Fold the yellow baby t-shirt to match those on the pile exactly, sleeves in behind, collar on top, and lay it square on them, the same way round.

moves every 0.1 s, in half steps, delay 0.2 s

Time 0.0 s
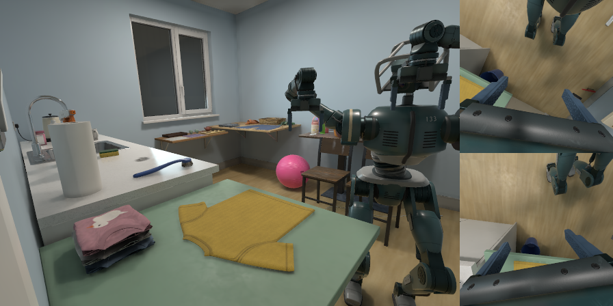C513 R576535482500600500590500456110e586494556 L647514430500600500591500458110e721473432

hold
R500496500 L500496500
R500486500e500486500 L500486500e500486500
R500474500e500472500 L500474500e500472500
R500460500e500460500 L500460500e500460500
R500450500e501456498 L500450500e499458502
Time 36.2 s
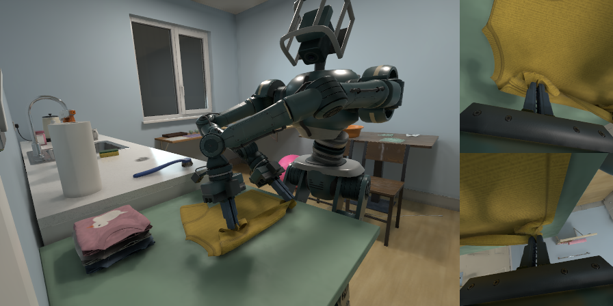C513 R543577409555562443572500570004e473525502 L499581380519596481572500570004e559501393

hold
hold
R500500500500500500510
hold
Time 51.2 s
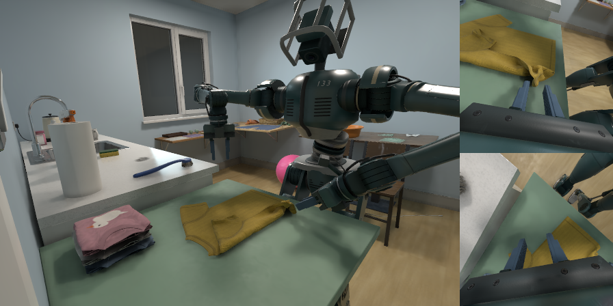C513 R489553452500600500600500507041e468490524 L549577401444559558572500569029e647512361

L497502503
L496504504
L493508507
L490510510
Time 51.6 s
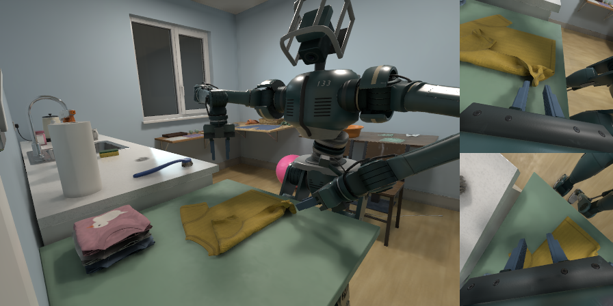C513 R489553452500600500600500507041e468490524 L549578401444559558572500569029e647512361

L489512514
L488512513
L489512512
L489512512
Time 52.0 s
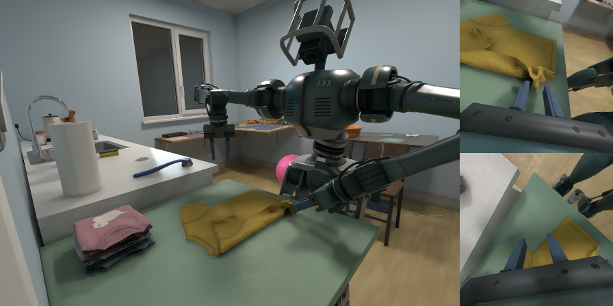C513 R489553452500600500600500507041e468490524 L547580403444559559572499569029e644513361

L490512510
L490510510
L492508509
L494506506
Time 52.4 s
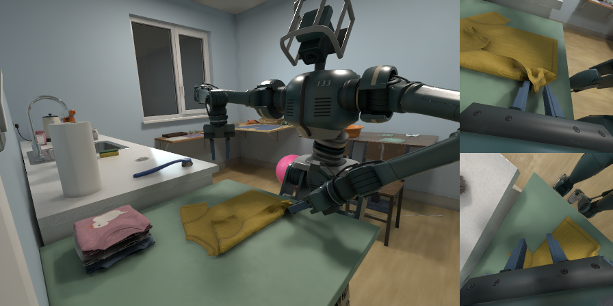C513 R489553452500600500600500507041e468490524 L545582405444559558572500569029e641515360

hold
hold
L500500500499500501492
hold
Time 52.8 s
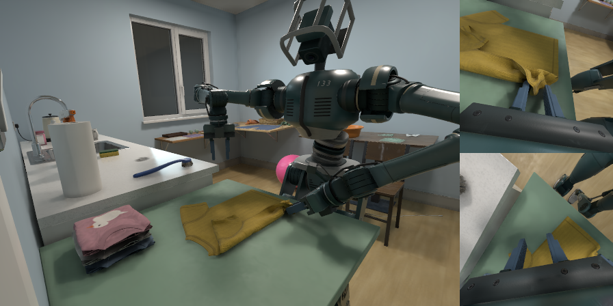C513 R489553452500600500600500507041e468490524 L543583407444559558572499569029e639516360

L500500500500500500500
hold
hold
hold
hold
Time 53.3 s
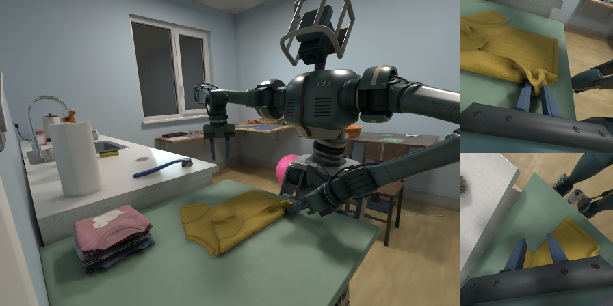C513 R489553452500600500600500507041e468490524 L543583407444559558572500569021e639516360

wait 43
L500500500500500500492
hold
hold
hold
hold
hold
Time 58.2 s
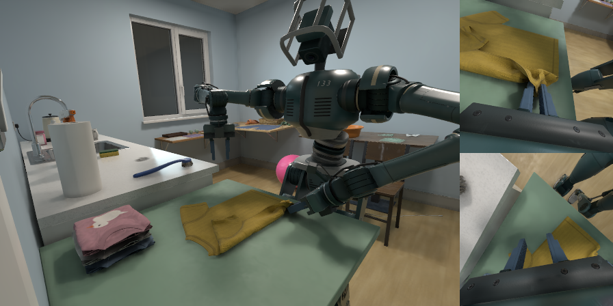C513 R489553452500600500600500507041e468490524 L543583407444559558572500569013e639516360

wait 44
L500500500500500500494
L500500500500500500494
L500500500500500500495
hold
hold
hold
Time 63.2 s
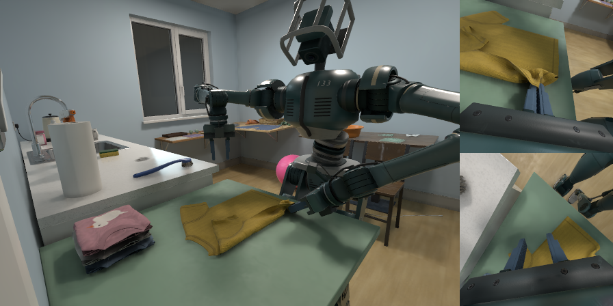C513 R489553452500600500600500507041e468490524 L543583407444559558572500569003e639516360

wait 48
L500500500501498499500
L500498500501496496500
L503498500503494491500
L506496500503492486500
L506494500505490480500e484472493
L506492500507488476500
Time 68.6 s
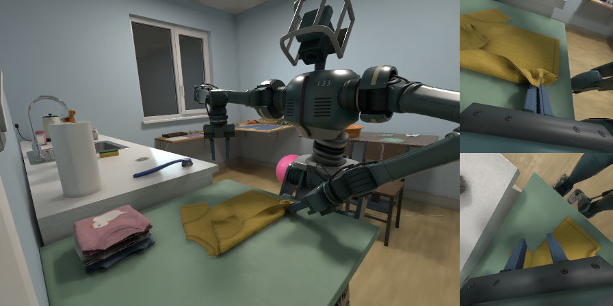C513 R489553452500600500600500507041e468490524 L544583407444560557570497571003e639514360

L507492498509484473500
L510492498509482470500
L511492500509482467500
L511492500509482467500e474460495
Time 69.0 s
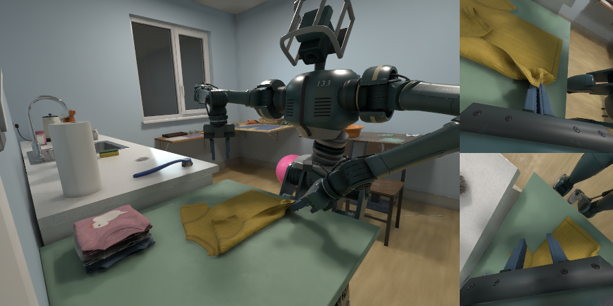C513 R489553452500600500600500507041e468490524 L545582406449566556562483577003e636508358

L510494498511480466500
L508494500511480466500e480476498
L508494500511480469500
L507494498511480471500
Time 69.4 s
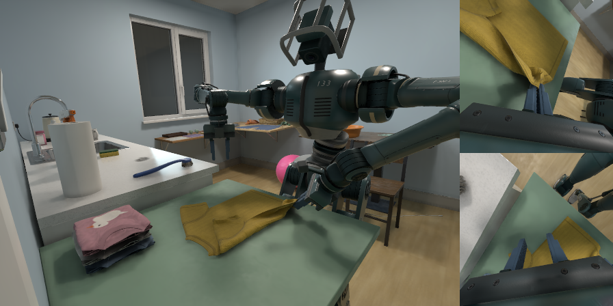C513 R489553452500600500600500507041e468490524 L547580406458573554545465582003e632500357

L507494498512476473500
L506494500512474473500e500500500
L507494501514474474500
L507494501514474474500
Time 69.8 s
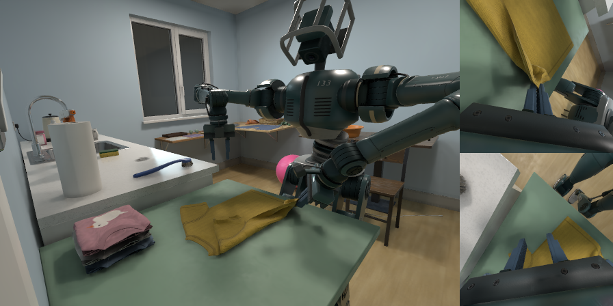C513 R489553452500600500600500507041e468490524 L549579406466577554522451584003e629497357

L506494500514474474500
L506494500514474474500
L506494500514474474500
L506496500514476474500e497504500
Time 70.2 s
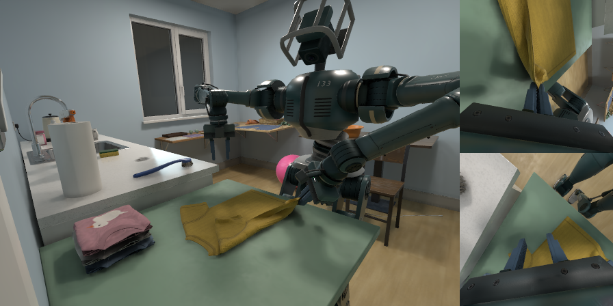C513 R489553452500600500600500507041e468490524 L550578406470578555496441581003e629496357

L504496501514474474500e503514500
R500500500 L504496501514474474500
L504496501512476476500
L504498501511480480500
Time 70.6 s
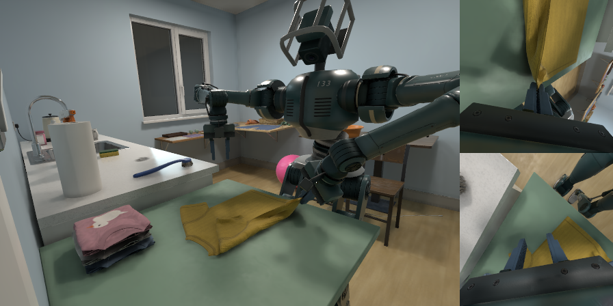C513 R489553452500600500600500507041e468490524 L551577406474577558470437571003e629497357

L503498500510484484500
L503498500507488487500
L501498501504492490500
L501500501503494494500
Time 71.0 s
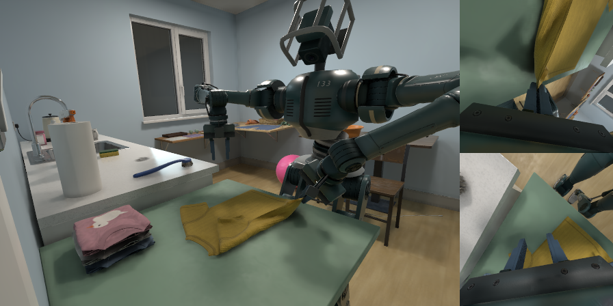C513 R489553452500600500600500507041e468490524 L552576406476576560451437560003e628496357

hold
hold
hold
L499500501499500499500
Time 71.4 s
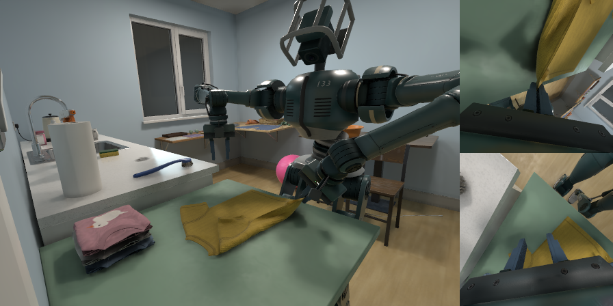C513 R489553452500600500600500507041e468490524 L552576406477576561445438556003e628496357

L499498501497500497500
L500498503493500496500
L500498503490500493500e489488500
L500496506488500489500
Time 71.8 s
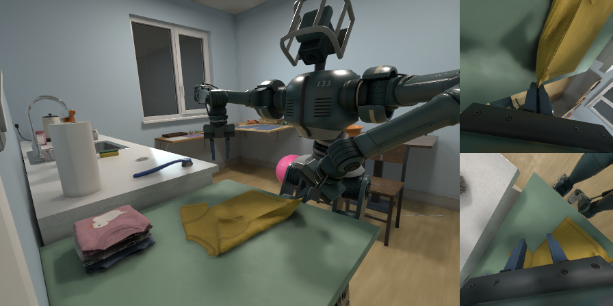C513 R489553452500600500600500507041e468490524 L552576407478577560444440557003e627495357

L499496507486500486500e470484502
L499496510483500483500e468482502
L499496510481500482500e460480504
L499496510478500482500e451472508
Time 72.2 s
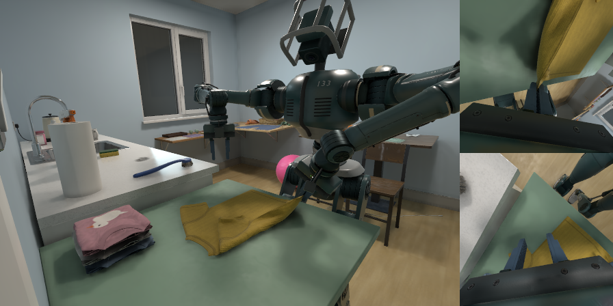C513 R489553452500600500600500507041e468490524 L552575408485584552440450562003e623492358

L497496511477500481500
L497498511477500481500
L497498511478500479500
L497500511478500479500
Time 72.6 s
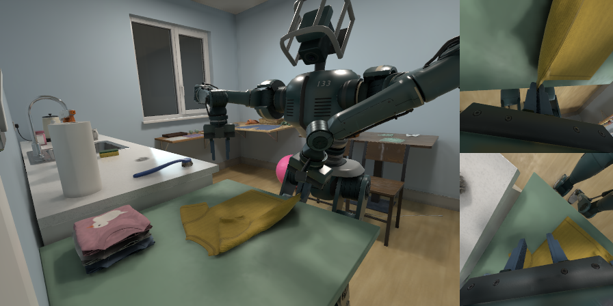C513 R489553452500600500600500507041e468490524 L551574410496592538434469568003e614487359

L496502513478500479500
L495502514478500479500
L495504514480500481500
L495506514480500481500
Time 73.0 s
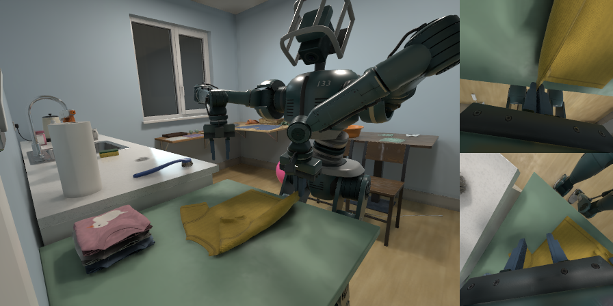C513 R489553452500600500600500507041e468490524 L551574413510597524431490572003e599480364

L495508514480500481500
L492508514478500479500
L492508514478500479500
L493508516480500481500
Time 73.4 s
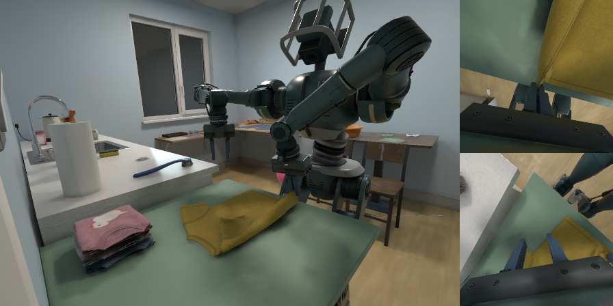C513 R489553452500600500600500507041e468490524 L549575416524597509431511572003e585477372

L495508514480500481500
L495510511480500481500
L495510511478500479500
L493512510478500479500
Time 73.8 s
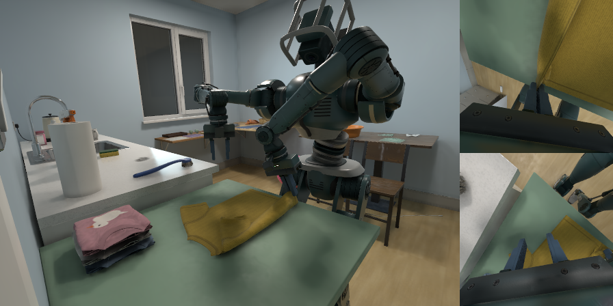C513 R489553452500600500600500507041e468490524 L548577419538592494434531568003e572478382

L495514509480500481500e457534542
L494512506483500483500e469544526
L496512507484500485500e476548519
L496510504487500488500e482540516
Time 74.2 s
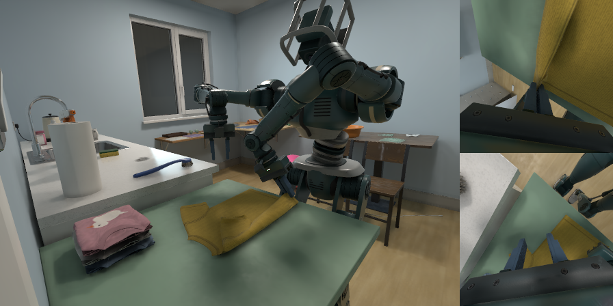C513 R489553452500600500600500507041e468490524 L547580421551584481440550562003e562483392

L496508504490500490500e486530514
L497506503494500494500e493528504
L499504501496500496500e500520497
hold
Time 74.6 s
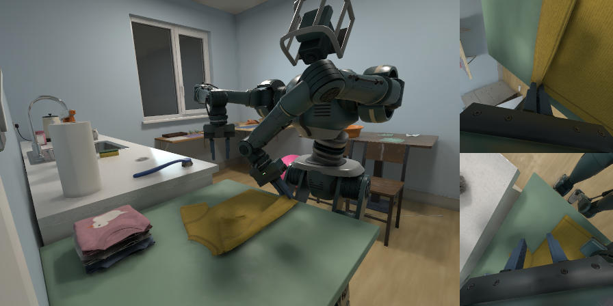C513 R489553452500600500600500507041e468490524 L546581422558578474444560557003e558491396

hold
hold
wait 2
L500498500500500500511
L500494500e504504493
